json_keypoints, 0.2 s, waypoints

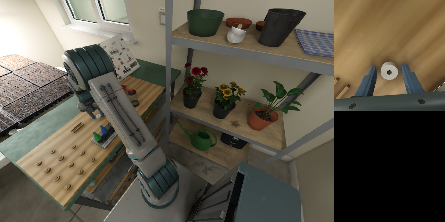R 589 -86 869, -1 0 -100, -60 -80 1, 44. Base. Camera -33 85 1458, 37 -55 -75, -83 -56 0
{"arm": {"points": [589.9, -85.7, 988.6, 608.5, -60.3, 868.4, 570.0, -111.5, 868.7]}, "base": [0.0, 0.0, 0.000]}

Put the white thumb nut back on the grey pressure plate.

{"arm": {"points": [589.9, -85.9, 987.7, 595.3, -78.0, 867.7, 583.3, -93.9, 867.8]}}
